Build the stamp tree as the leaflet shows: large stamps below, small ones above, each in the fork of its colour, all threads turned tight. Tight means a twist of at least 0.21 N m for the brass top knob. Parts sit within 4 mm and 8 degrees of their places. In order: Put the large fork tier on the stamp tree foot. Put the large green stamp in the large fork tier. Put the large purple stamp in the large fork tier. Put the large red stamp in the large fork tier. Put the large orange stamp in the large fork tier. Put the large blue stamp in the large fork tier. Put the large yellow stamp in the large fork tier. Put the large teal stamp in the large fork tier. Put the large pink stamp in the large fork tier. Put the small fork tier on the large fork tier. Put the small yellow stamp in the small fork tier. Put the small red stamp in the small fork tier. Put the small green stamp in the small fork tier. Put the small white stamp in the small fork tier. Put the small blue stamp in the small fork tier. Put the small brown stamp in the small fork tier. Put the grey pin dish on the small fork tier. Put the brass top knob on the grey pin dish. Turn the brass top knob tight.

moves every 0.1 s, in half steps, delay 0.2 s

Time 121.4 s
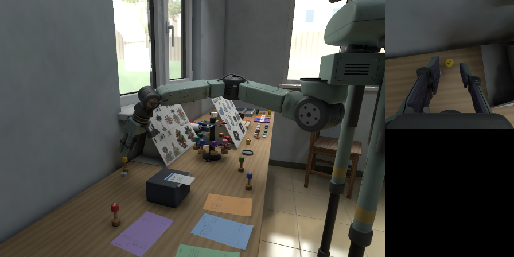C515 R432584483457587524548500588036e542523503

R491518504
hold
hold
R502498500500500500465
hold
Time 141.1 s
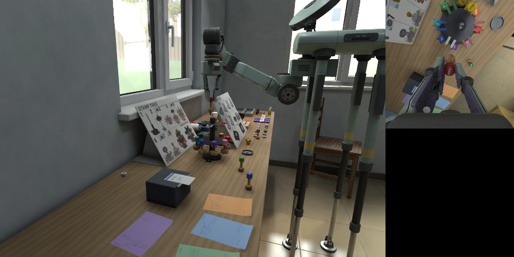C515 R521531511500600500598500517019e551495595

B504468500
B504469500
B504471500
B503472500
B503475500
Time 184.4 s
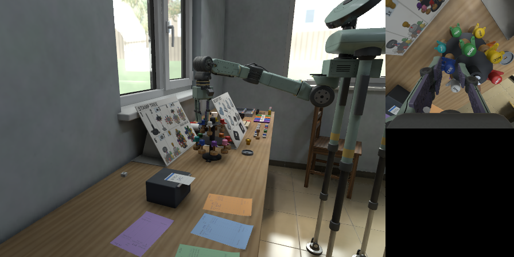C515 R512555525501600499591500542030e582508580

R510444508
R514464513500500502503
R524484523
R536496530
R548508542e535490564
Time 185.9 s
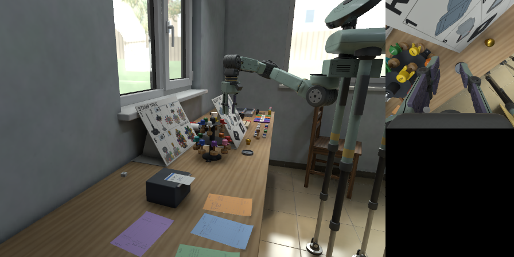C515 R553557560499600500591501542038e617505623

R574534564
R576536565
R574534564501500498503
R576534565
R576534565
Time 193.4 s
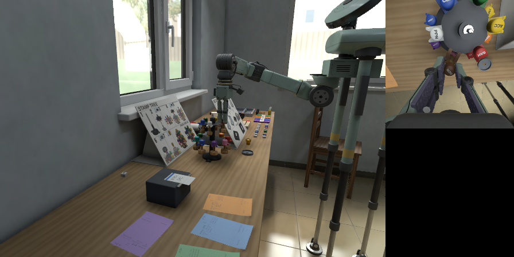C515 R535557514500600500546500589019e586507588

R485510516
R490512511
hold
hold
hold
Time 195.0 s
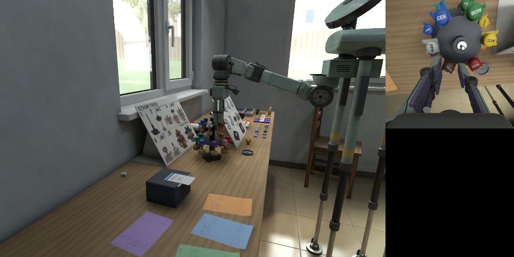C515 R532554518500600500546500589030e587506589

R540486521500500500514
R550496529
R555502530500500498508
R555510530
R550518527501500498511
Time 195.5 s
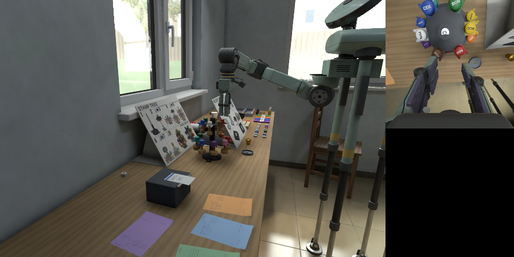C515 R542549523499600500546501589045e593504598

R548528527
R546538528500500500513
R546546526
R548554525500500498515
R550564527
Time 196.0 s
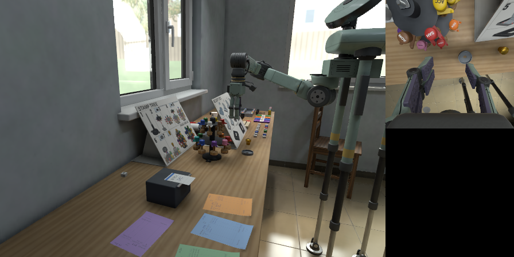C515 R555557531499600500546500589065e601507610

R550572527500500500513
R543570524500500500500
R534566520500500498505
R524564513
R517564508
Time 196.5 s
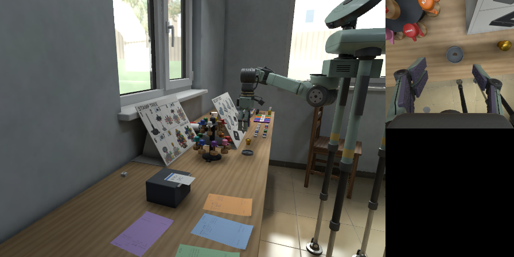C515 R568575538500600500546500589084e608516620

R510558506
R505544503
R502524500
R500508500
hold
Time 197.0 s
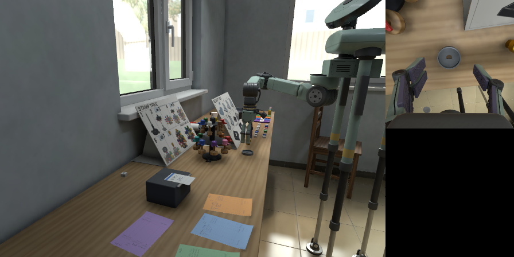C515 R571589540501600500546500589086e609522622

hold
R500516498500500500495
R501534498500500500488
R501548498
R501554498
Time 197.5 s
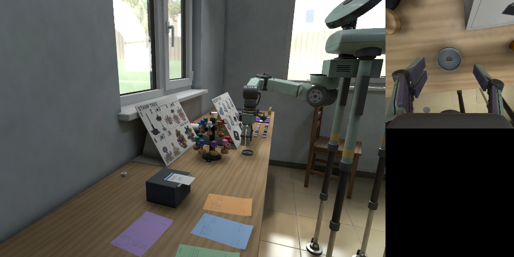C515 R571593539501600500546500589083e608524622

R501546498
R500534500
R500518500500500502500
hold
hold
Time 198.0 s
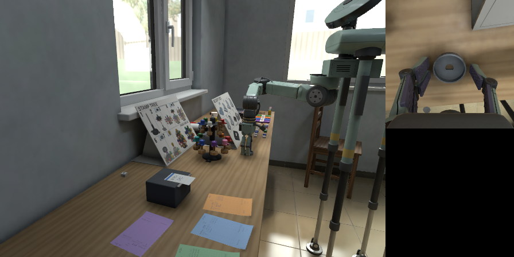C515 R571604539500600500546500589074e607529621

R500498500500500500460
R500500500500500500460
R500500500500500500460
R500500500500500500460
R500500500500500500460
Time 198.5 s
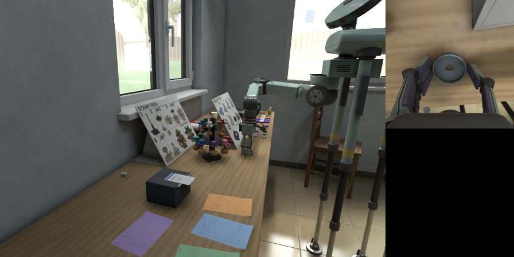C515 R571604539500600500546500589060e607529621

R500500500500500500490
R500500500500500500490
R500500500500500500490
R500496500
R500476500
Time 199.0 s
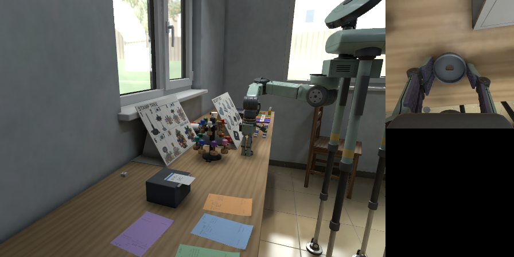C515 R571604539500600500546500589059e607529621

R500452500
R500430500
R498416500
R493412498
R487418497501498498500
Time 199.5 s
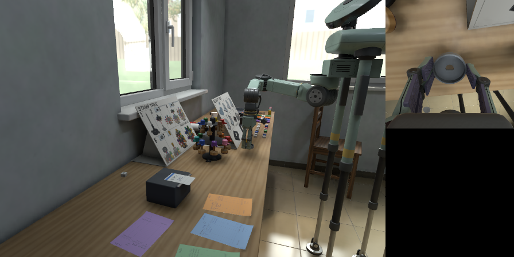C515 R571590539499600500546501589059e608521621

R478426495
R471430493500498500500
R465430490500496500500
R458432488500496500500
R451438487500496500500
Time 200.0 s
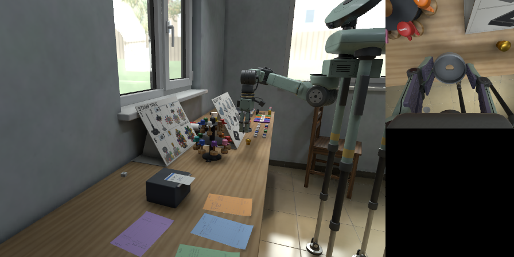C515 R565569537500600500544500590059e607512617

R448440488500496500500
R450450488500496502500
R450458488500496502500
R447464486500496502500
R443470486500496502500
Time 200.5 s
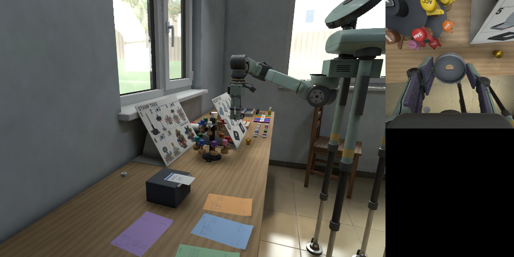C515 R550553534501600500540500591059e600506609

R438476485500496500500
R435480486500496500500
R432484484500496502500
R432490482500496502500
R438496485500496502500
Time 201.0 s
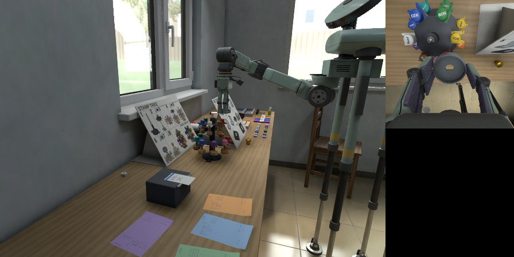C515 R535547530501600500537500593059e592504597

R452498489
R474500494
R491500498
hold
R500500500
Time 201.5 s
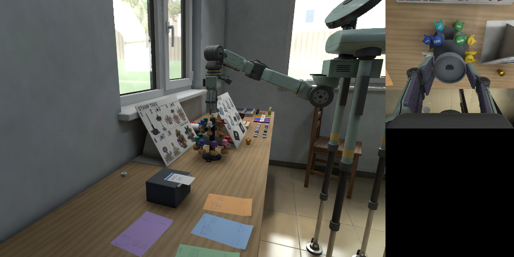C515 R524547527500600500536500593059e587505589

R500502500
R500512500500498500500
R500520500
R500524500500498500500
R500522500
R500518500
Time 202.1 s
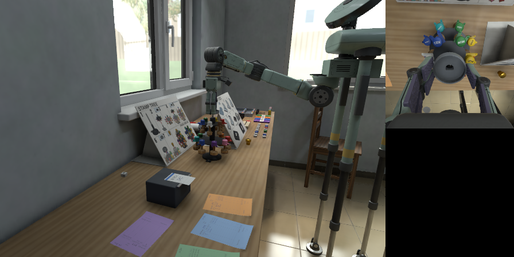C515 R524549527500600500535500594059e587507589

R500514498
R500512498
R500510500
hold
R500504500
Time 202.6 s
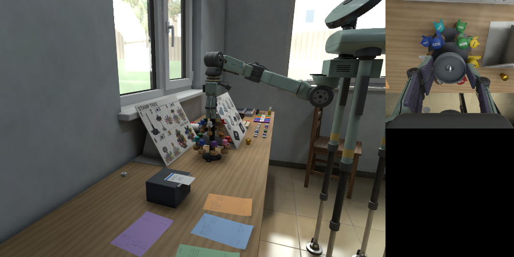C515 R524554527500600500534500594059e586508590

hold
hold
R500504500500500500515
hold
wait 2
R500498500
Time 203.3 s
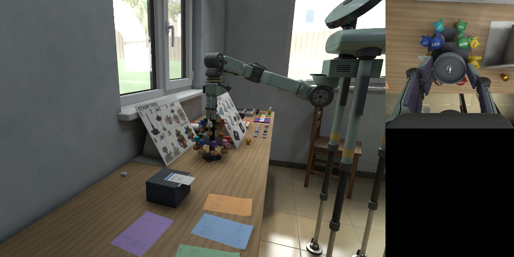C515 R524555527500600500534500594066e587509590

hold
R500488500
R500470500
R505460503
R511462510
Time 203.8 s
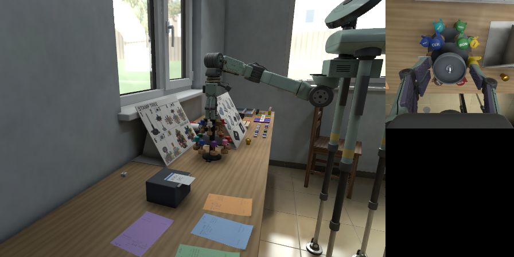C515 R524553527500600500534500594074e587507590

R521474519
R534488531
R545498540500500500497
R550504545
R555514548500500498495
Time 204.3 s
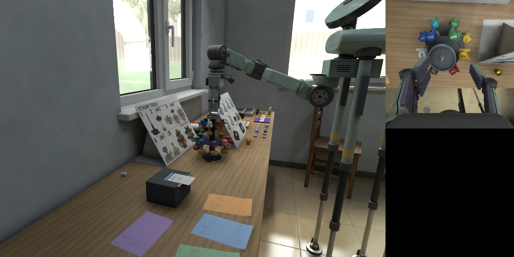C515 R530546532500600500534500594074e592504598

R561526553
R566536558
R571542561
R573548562500500498496
R571552563
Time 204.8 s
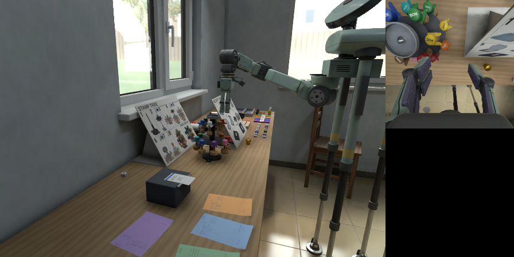C515 R547552547499600500534500594068e607508616

R571554563500500498496e579526561
R574556564
R571554563
R567550560
R560546551502500500497
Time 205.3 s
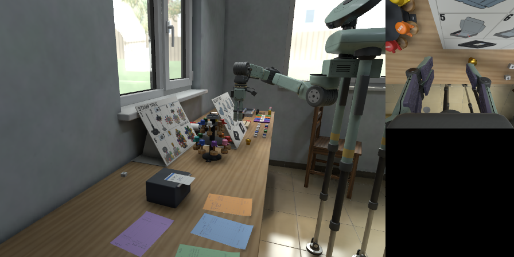C515 R568568566500600499534501594061e629517633

R552544543
R537544532
R527548524500500498500
R518550516
R508546508
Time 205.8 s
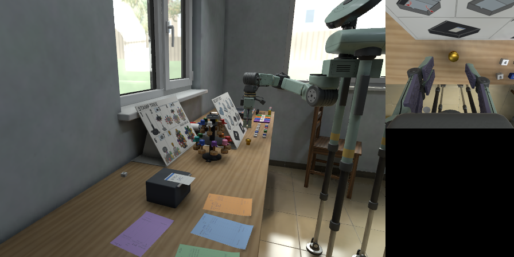C515 R580579576499600500534500594058e645525639

R503534503
hold
R500502500
hold
hold
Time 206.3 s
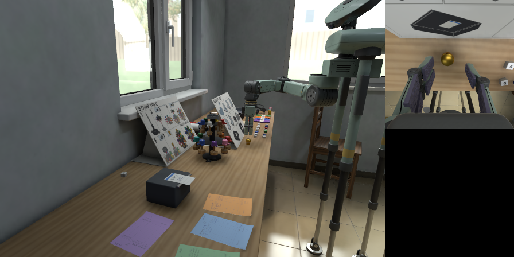C515 R582588578500600500534500594058e647529640

R499516496500500500491
R497532495500500500487
R497540495
R497544497
R500540498
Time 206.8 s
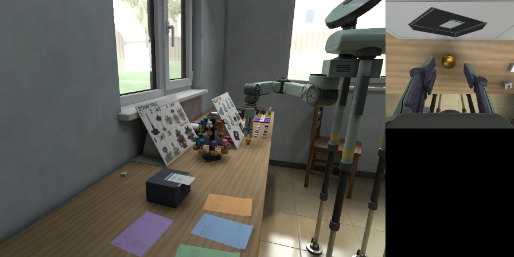C515 R581593577500600500534500594046e646531640

R500532500
R500516500
R500504500
hold
R500500500500500500460
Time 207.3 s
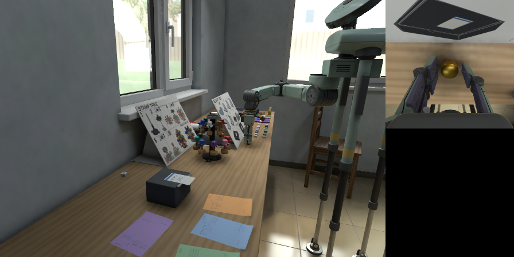C515 R581600576500600500534500594045e645534640

R500500500500500500460
R500500500500500500460
R500500500500500500460
hold
hold
hold
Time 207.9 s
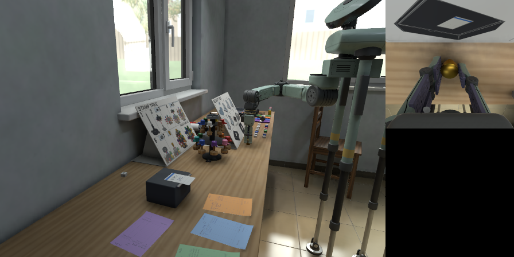C515 R581600576500600500534500594030e645534640

hold
R500486500
R500464500
R500440500
R500422500
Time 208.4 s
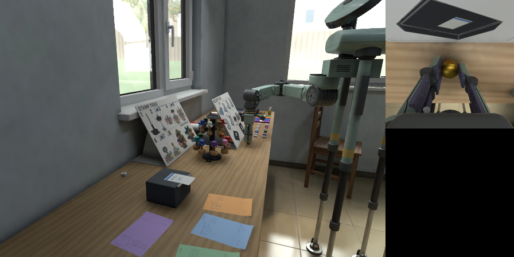C515 R581597576500600500534500594030e645532640

R497420497500498500500
R492428494500496500500
R484438487500494500500
R479448483500492500500
R474450478500490500500
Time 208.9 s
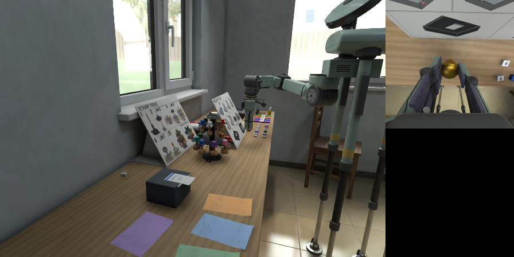C515 R579577575500600500532500595030e644522639

R468454473500488500500
R461458467500484500500
R448458457500480500500
R437454448500476500500
R429450439500472500500
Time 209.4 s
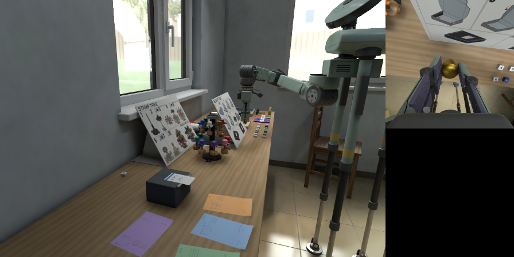C515 R569565566500600500518500598030e630516633

R426448436500470500500
R426450436500470502500
R427452438500470502500
R427456438500470502500
R429464439500472502500
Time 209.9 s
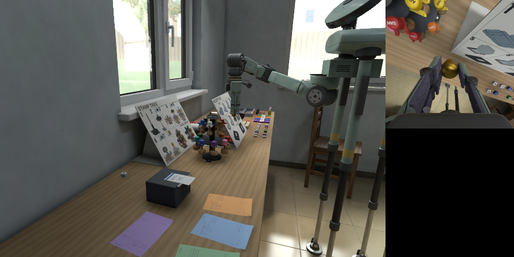C515 R550551549501600500491500600030e607509616

R430470441499474502500
R433478445499474502500
R435484446500476502500
R440490451500478502500
R450496459500482502500
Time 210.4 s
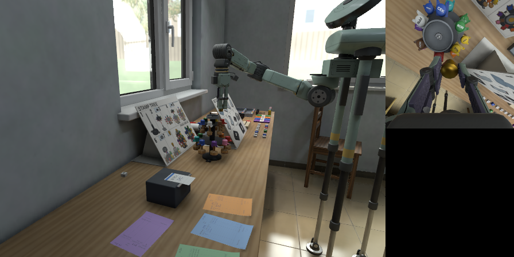C515 R531543533501600500466500594030e591507596

R468500473500490502500
R485500491500496502500
hold
hold
hold
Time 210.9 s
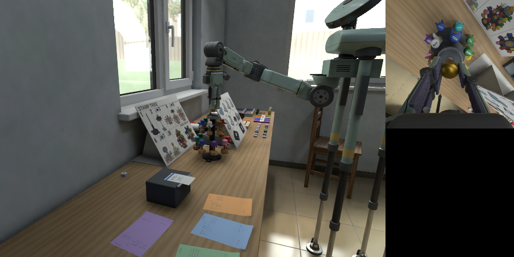C515 R524543527500600500458500591030e586506587

R500506498
R501510498
R501512498
R500512500
hold
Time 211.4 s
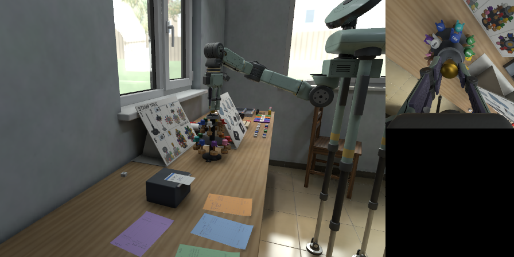C515 R524544527500600500458500591030e586507588

hold
R502500500
hold
R500500500
R500502500
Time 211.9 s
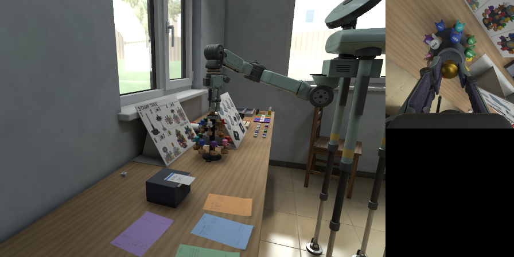C515 R524546527500600500458500591030e586508588

R500506500
R500508500
R500506500
hold
hold
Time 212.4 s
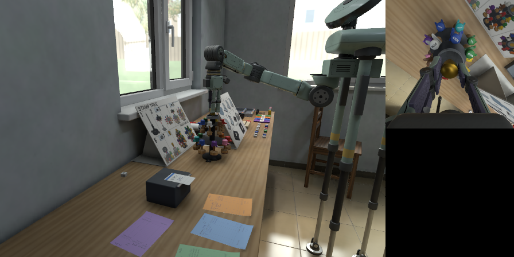C515 R524547527500600500458500591030e586509589

hold
R500504500
R500506500
R500508500
R500506500498502500500
R500504500500518500500
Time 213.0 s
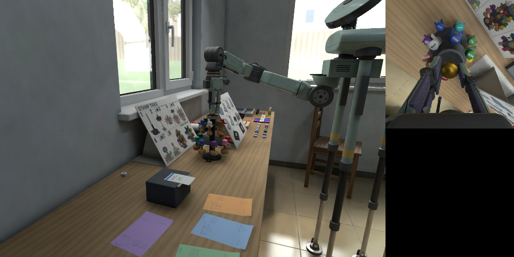C515 R524548527500600500458500591030e586509589

R500504500500538500500
R500504500500568500500
R500504500500594500500
R500504500500608500500
R500504500500612500500
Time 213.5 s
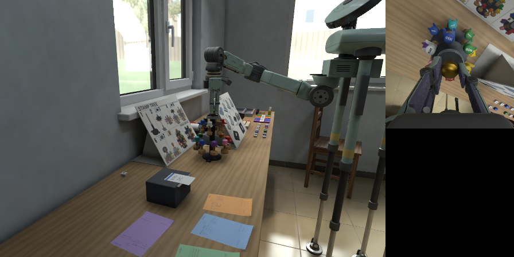C515 R524548527500600500504500600030e586507589

R500504498500610500500
R500504498500608500500
R500504498500608500500
R500504498500610500500
R500504498500612500500
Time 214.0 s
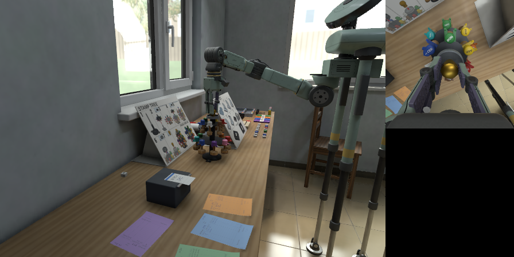C515 R524548527500600500587500550030e588503589

R498504499500610500500
R498504499500608500500e504492499
R498504499500608500500e500500500
R498504499500610500500
R498504499500610500500e500500500
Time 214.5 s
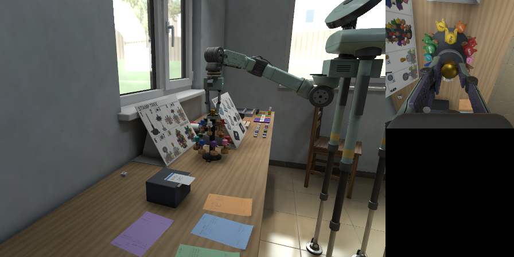C515 R524548527500600500583500444030e589500588

R498504499500608500500e496508501
R498504499500610500500
R498504499500608500500e500500498
R498504500500608500500e498506500
R498504500500612500500
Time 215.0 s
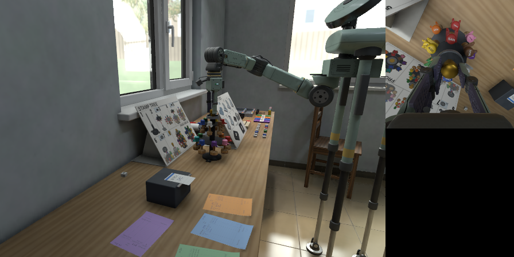C515 R524548527500600500507500400030e589499588

R498504500500610500500e499506502
R498504500500610500500
R498504500500612500500e501494498
R498504500500610500500e499506502
R498504500500608500500
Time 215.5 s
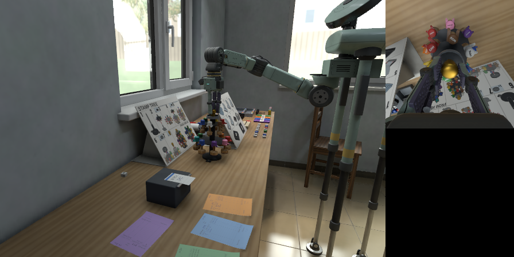C515 R524548527500600500418500443030e590498588

R498502500500608500500e501492498
R500502500500604500500
R500502500500584500500
R500502500500554500500
R500502500500528500500
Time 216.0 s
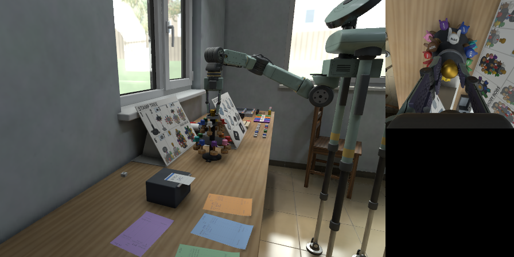C515 R524548527500600500405500530030e590496588

hold
hold
R500504500500482500510
R500504500500458500509
R500502500500426500500
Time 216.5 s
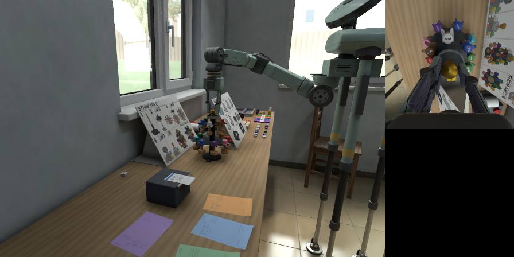C515 R524549527500600500406500534035e591496588

R500498500500404500500
R498500500500394500500
R500500500500388500500
R500500500500388500500
R500500500500388500500
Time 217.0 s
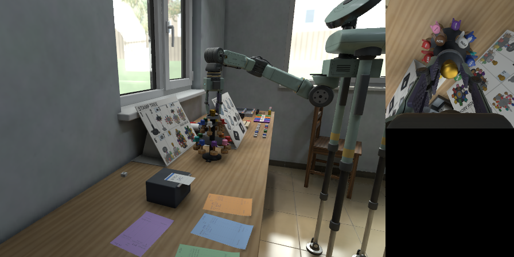C515 R524549527500600500411500454039e589501589

R500500500500388500500
R500500500500390500500
R500500500500390500500
R500500500500390500500
R500502500500388500500
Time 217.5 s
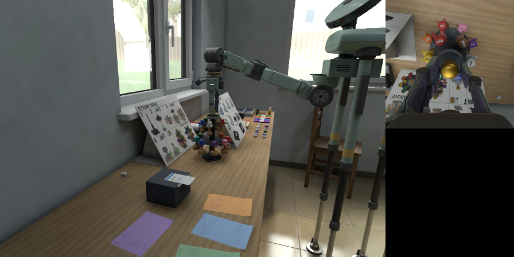C515 R524549527500600500494500400039e587506589

R500500500500388500500
R500500500500388500500
R500500500500390500500
R500500500500390500500e502496500
R500500500500390500500
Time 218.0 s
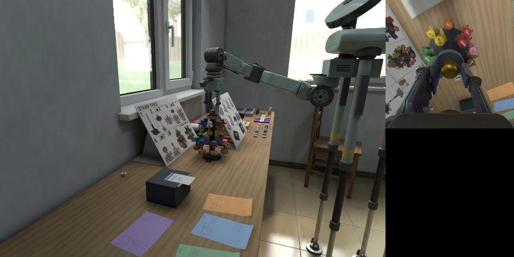C515 R524549527500600500584500445039e586510589

R500500500500390500500
R500502500500388500500
R500500500500390500500e504490501
R500500500500390500500
R500498500500388500500
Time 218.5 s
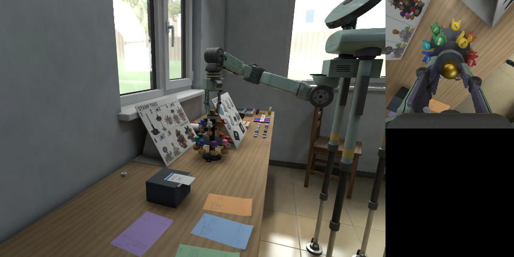C515 R524549527500600500590500544039e586510589

R500500500500388500500
R500500500500392500500e505490503
R500500500500390500500
R500500500500390500500
R500502500500394500500
